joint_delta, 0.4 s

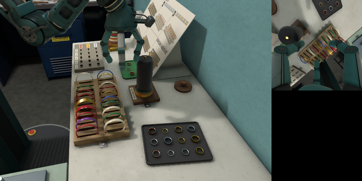R joints 20 33 102 19 -103 137, 542 -167 1002, 1 -23 -97, -88 -46 10, 80, tips 0 -48 153, 42 24 153, -42 24 153. Torso joints 706. Base. Camera 536 -700 1325, 7 76 -64, 100 -8 1

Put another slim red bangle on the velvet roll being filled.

R382337532253632352501t500500500i500500500m500500500
